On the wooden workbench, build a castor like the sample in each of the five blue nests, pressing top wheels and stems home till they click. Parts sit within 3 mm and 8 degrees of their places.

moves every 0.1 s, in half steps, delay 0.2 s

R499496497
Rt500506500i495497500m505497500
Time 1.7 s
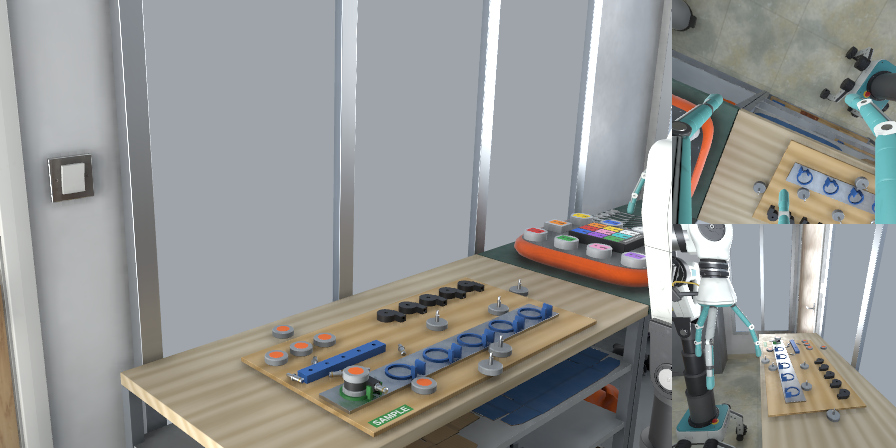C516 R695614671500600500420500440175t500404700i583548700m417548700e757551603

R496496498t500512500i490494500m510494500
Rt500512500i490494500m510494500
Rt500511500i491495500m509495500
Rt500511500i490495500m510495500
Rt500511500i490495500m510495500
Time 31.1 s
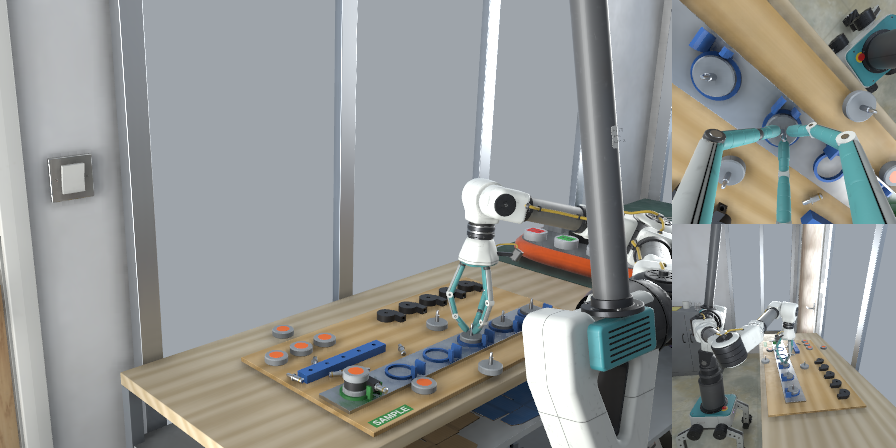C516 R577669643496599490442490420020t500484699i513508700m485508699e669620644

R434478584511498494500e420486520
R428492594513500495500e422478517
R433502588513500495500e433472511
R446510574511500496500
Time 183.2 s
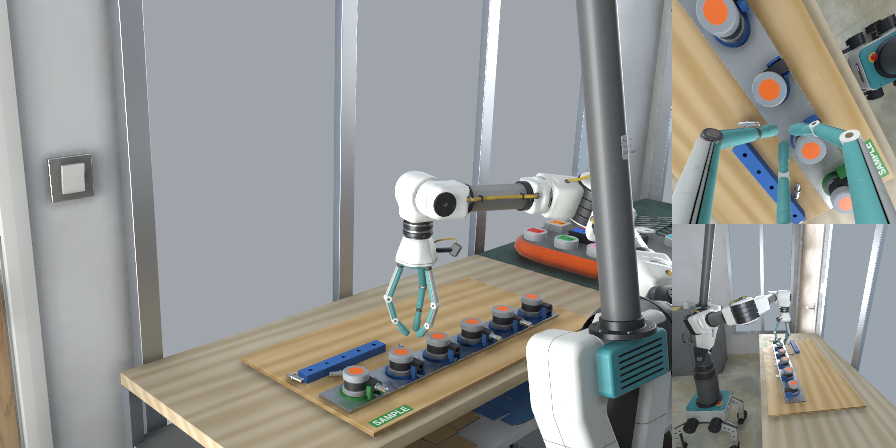C516 R537662614500600500485500401017t500485699i513507699m487507699e628596626

R419500465500404500500e420520492
R411510463499406502500e414520486
R403524462499414502500
R405538462499438502500
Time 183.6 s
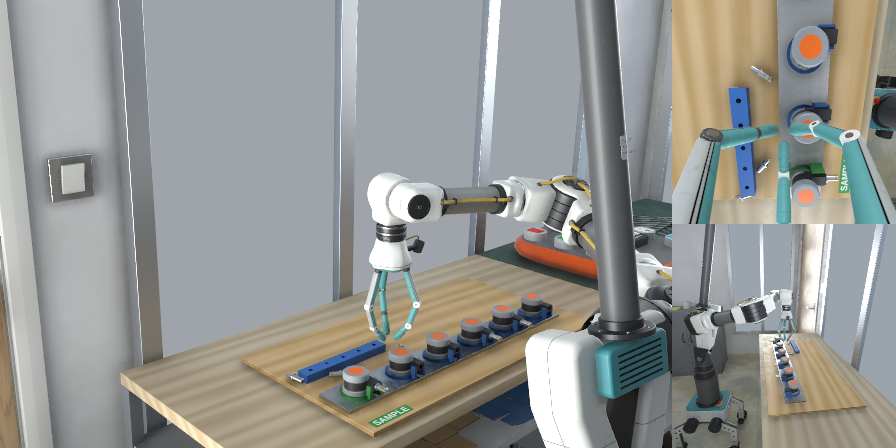C516 R525663609501600500534500406017t500485699i513507699m487507699e613598624

R419548467502464501500
R447538477
hold
hold
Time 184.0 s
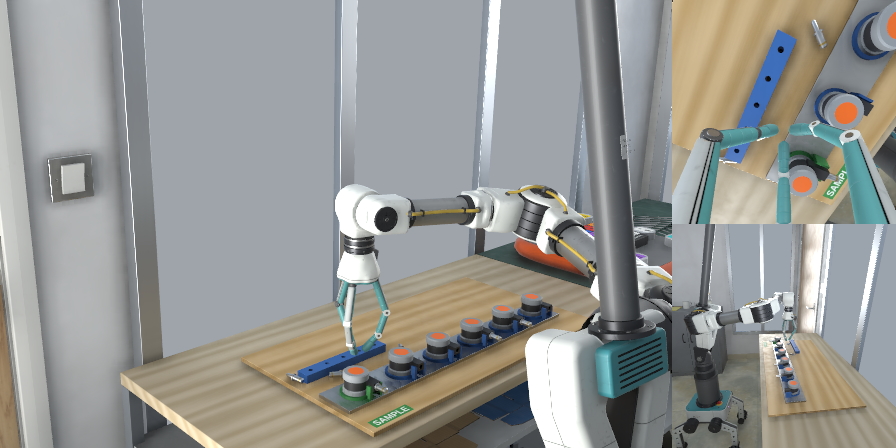C516 R510669604501600500564499423017t500485699i513507699m487507699e599603621

hold
hold
hold
R499520497500496500500i498499499m502499499
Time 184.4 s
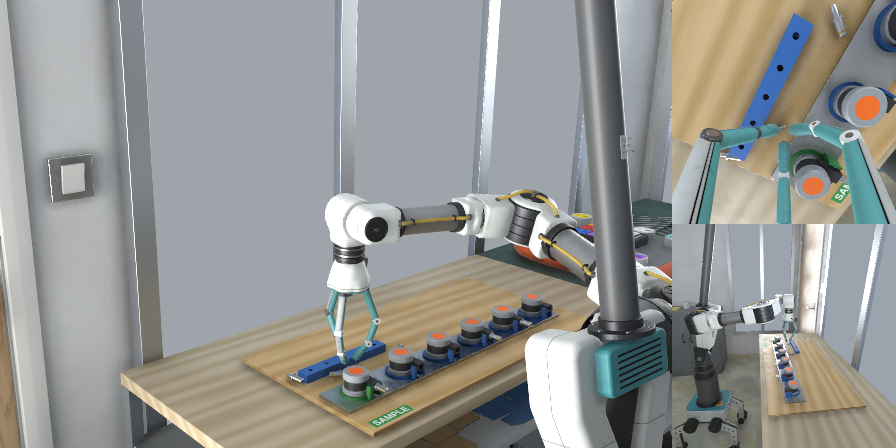C516 R508671603500600500564500423017t500485699i513507699m487507699e598603621

R499538497499492502500t500504499i493496498m507496498
R501550498t500500501i499499500m501500500
R501542498500494500500t500504499i495497499m505497499e502522505
R502528496500498500500t500500501i501501501m499501501
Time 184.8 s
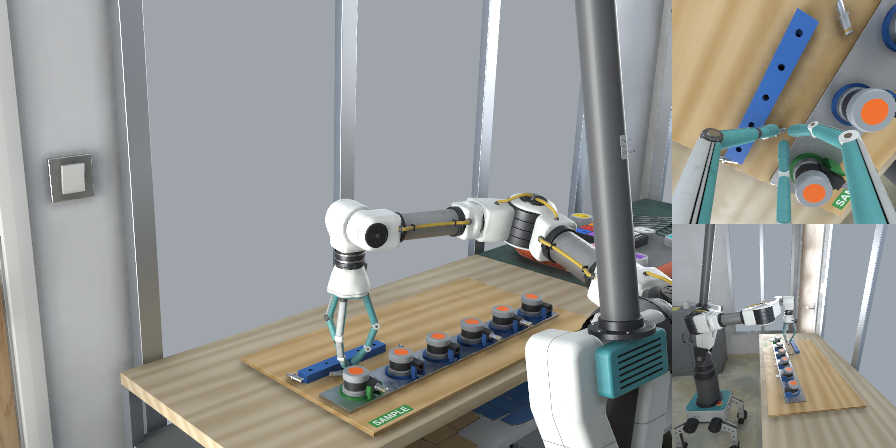C516 R508676603499600500567500425009t500487699i508505698m491505698e599607622

Rt500504500i498499501m502499501
R499504497i498499501m502499501
Rt500499500
Ri496498500m499500500
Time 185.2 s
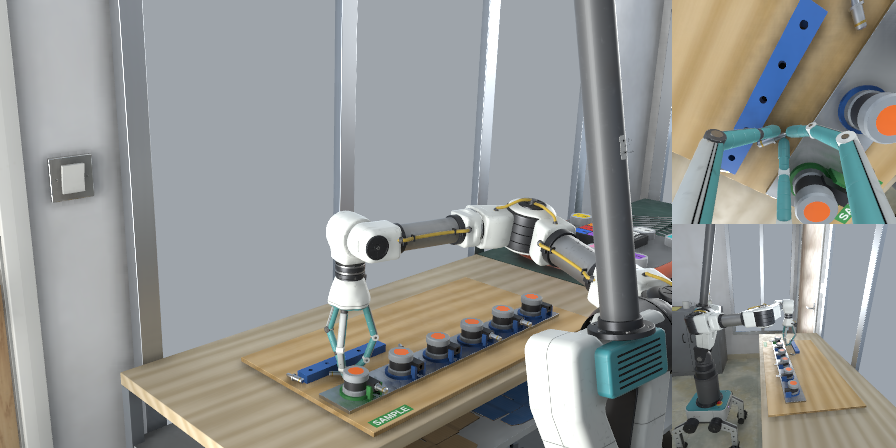C516 R508680603499600500567500426007t500489699i508504700m492505700e599608622

Rt500504499i496498498m504497498
Rt500509498i491495496m509494496
Rt500513496i488493494m515491494
Rt500510496
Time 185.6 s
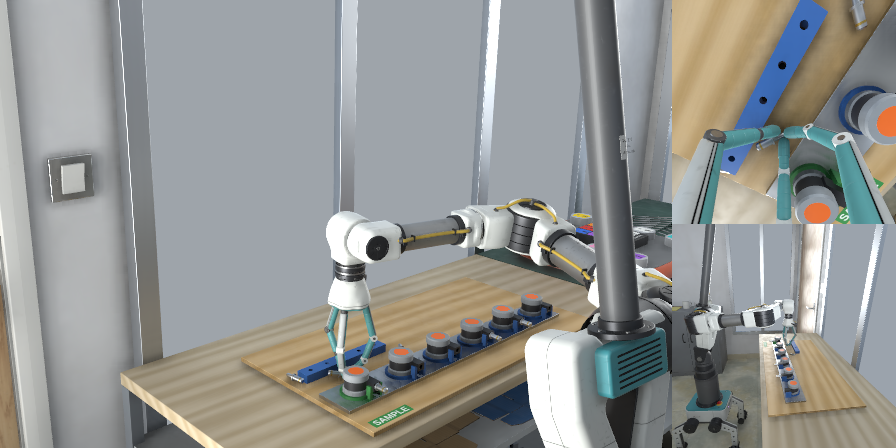C516 R508680603499600500567500426002t500490699i504503698m493504699e599608622

Rt500506498i493496497m510494496
Rt500504499i495498498m508495497
hold
R502498492
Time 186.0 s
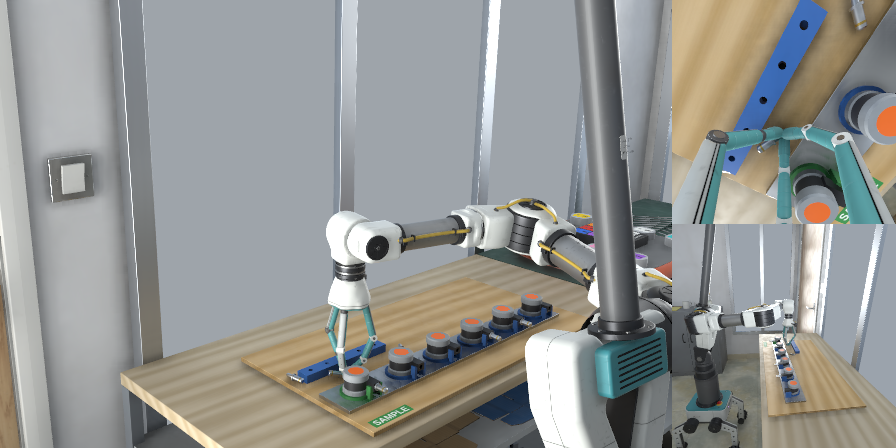C516 R508680603499600500567500426000t500492699i503501698m494504699e599608622

R506500483
R508500482
R507500485
hold
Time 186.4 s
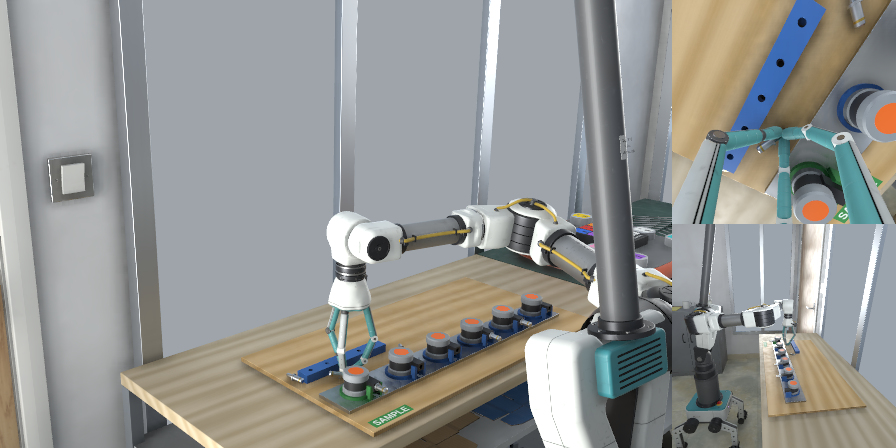C516 R509680601499600500567500426000t500491699i503501698m494504699e599608622

hold
hold
hold
R500498496t500503499i497499499m504498498
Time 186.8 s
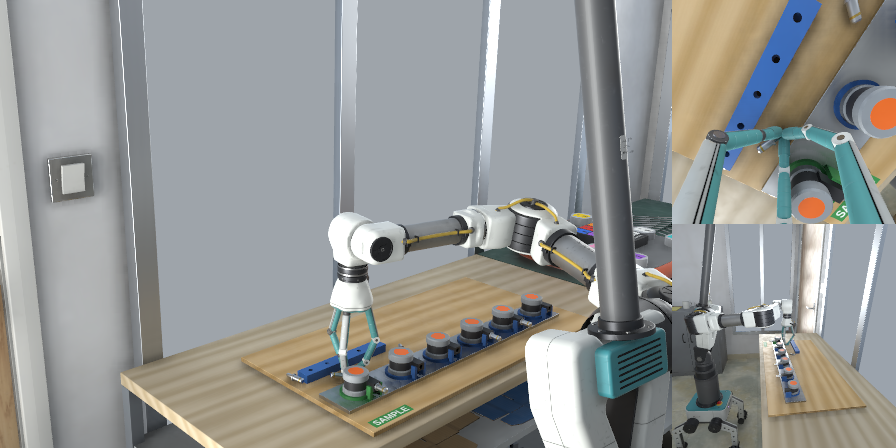C516 R509680601499600500567500426000t500491699i503501698m494504699e599608622

Rt500499500i500500501m500500501
Ri501501500m499500500
R499496497t500498500i502501500m499501500
Rt500498500i502501499m498501499
R499490497500498500500t500497500i503501500m497501500
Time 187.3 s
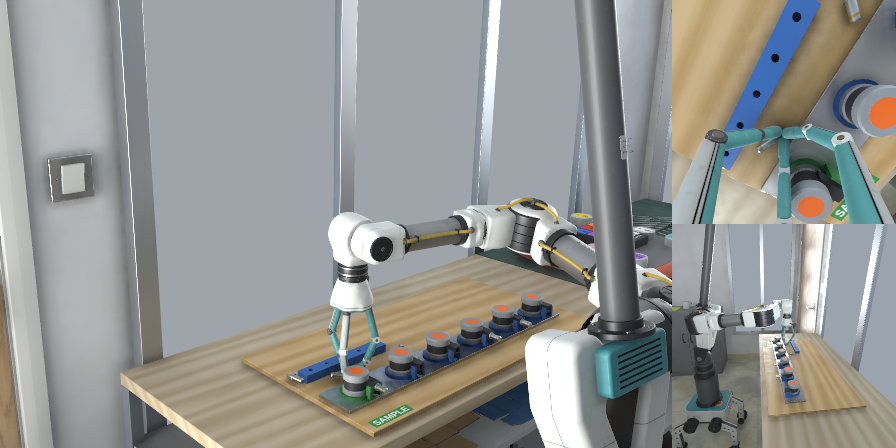C516 R509680601499600500567500426003t500490699i505502698m493505699e599608622

R499466497500494500500i502501500m498501500
R496444498500486500500t500498500i502501500m498501500
R488444497500462500500t500495500i507505501m495503500e489478490
R484464497501436498500i507505501m495503500e483488490
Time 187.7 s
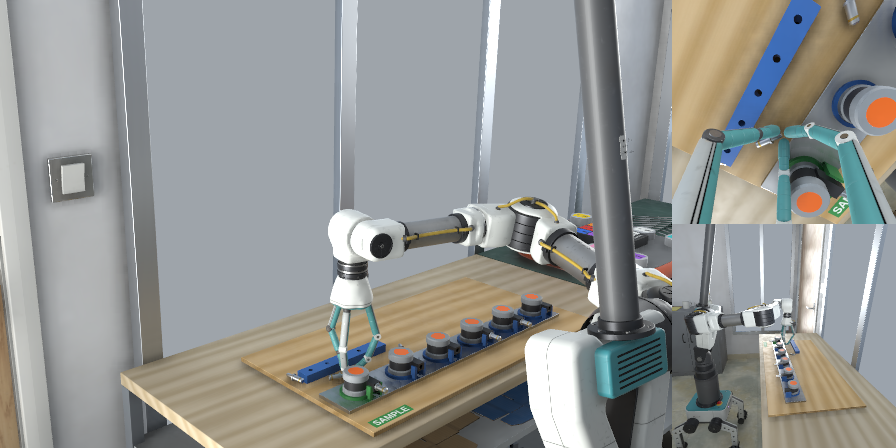C516 R509674601499600499571500429010t500486699i508504698m490506699e599606622

R478484494503418499500i506504501
R476494495503410499500t500499501i503502501m498501501
R476496495502408501500
R478498496500410500500
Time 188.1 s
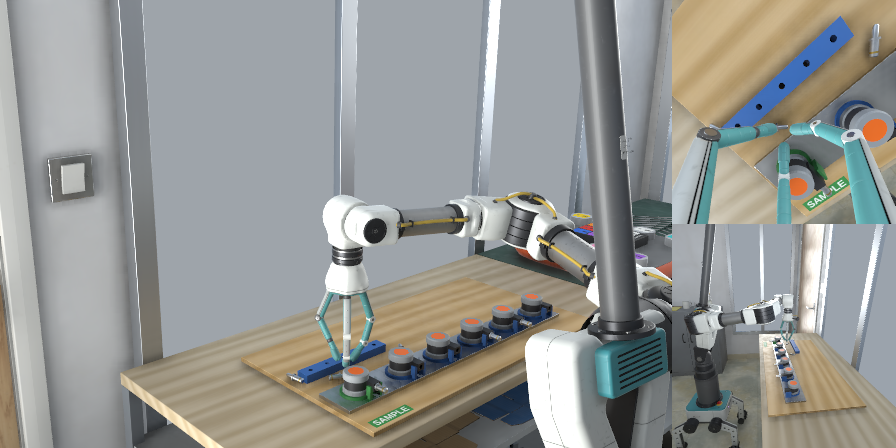C516 R506671600500600500593500463021t500482699i514508699m485509699e596605620

R480498495500418500500e479512493
R484498497500430500500e479506493
R488498497500452500500
hold
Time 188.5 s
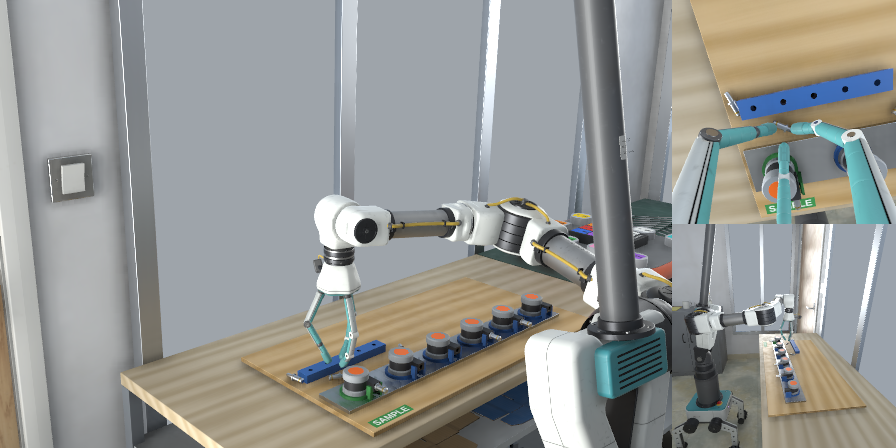C516 R502671600500600500599500511023t500482700i515509700m485509700e592607619

hold
hold
hold
R493514492502506501500t500503500i497499500m503498500
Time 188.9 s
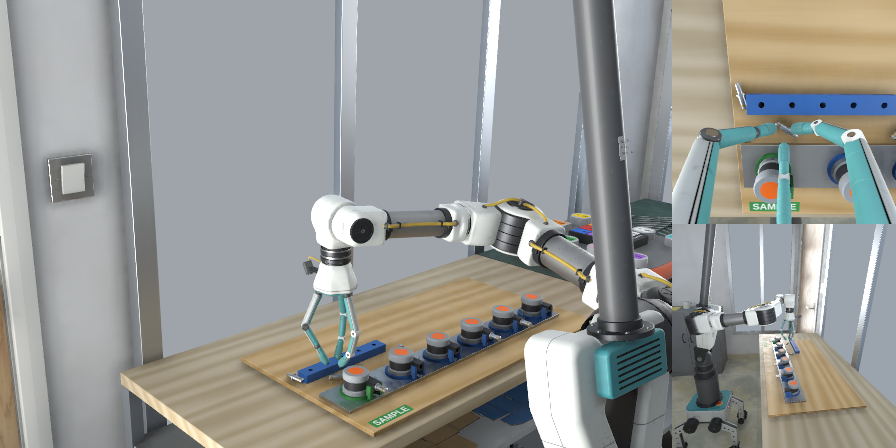C516 R502671600500600500598500522023t500482700i515509700m485509700e591607618

R485530489502510501500t500504499i496498499m505497498
R485542489502510501500t500508497i490494496m511494496
R490540493t500502499i499499499m502499499
R497532497t500504499i495497499m505497499
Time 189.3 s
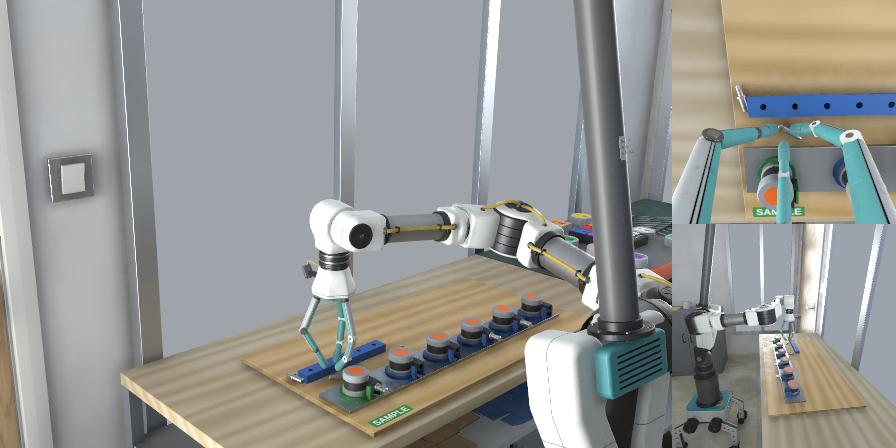C516 R500675599500600500598500518012t500487699i510506698m490506698e590609618

R500524496t500497502i503502503m497502503
R502518496t500501502i499500502m501499502
R501512498t500502501i503502501m497502501
Rt500505500m499501500
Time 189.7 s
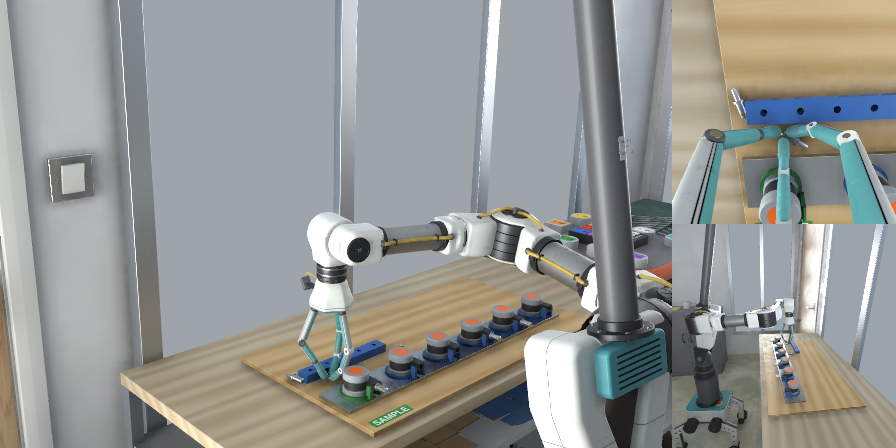C516 R499680599500600501599500517011t500488700i511505700m490505700e590612618

Rt500506500
hold
Rt500505500
Rt500502499m501499500
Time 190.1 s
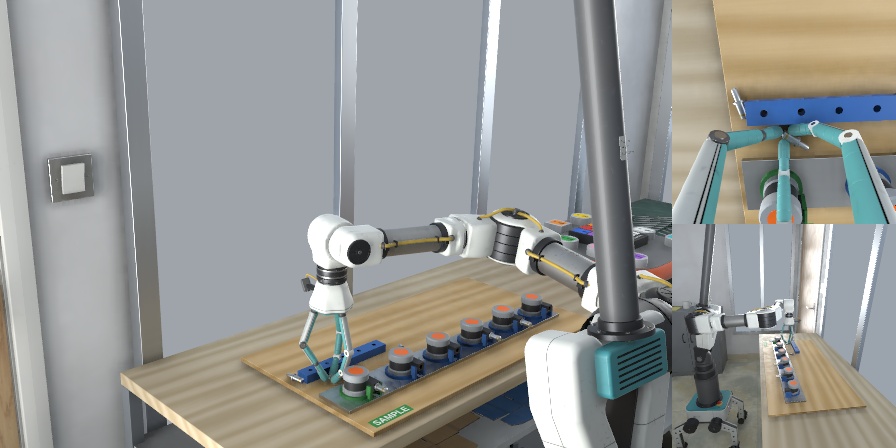C516 R499680599499600501599501517010t500492700i512507699m490506699e590612618

Rt500505498i494497498m507496498
Rt500509496i488493495m512493495
Rt500511495i485492494m516492494
Rt500510496
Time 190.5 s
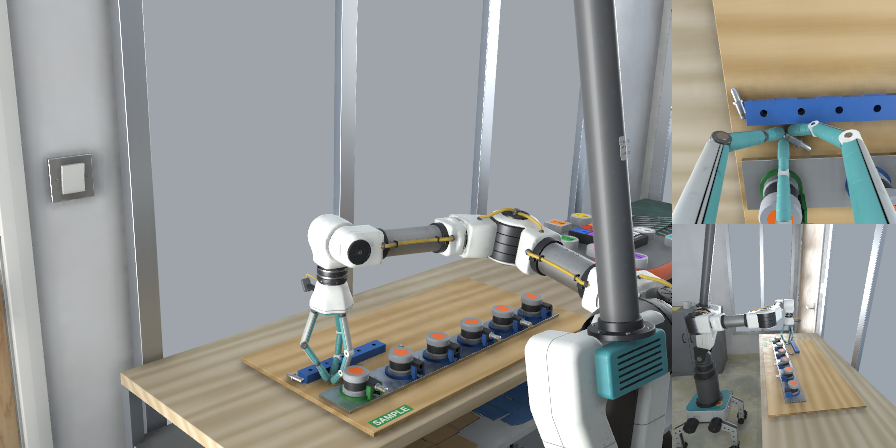C516 R499680599499600500599501517005t500495699i511506698m491504698e590613618

R501498498
R499470497
R501436498501504498500i486493495m514494495e497464492
R505402498500516500500e504444491
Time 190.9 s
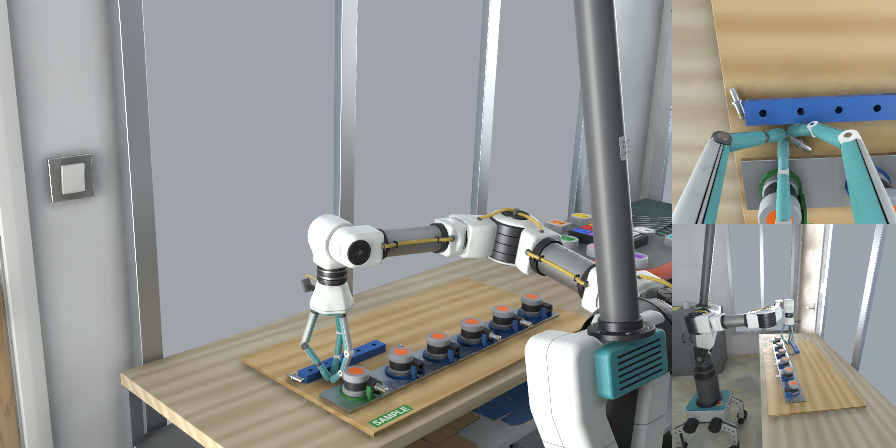C516 R500680599500600500599500517003t500496698i510505698m492504698e590612618

R514392493500532500500
R526416492500554500500
R534448494501576498500
R538476494499590497500e529478509
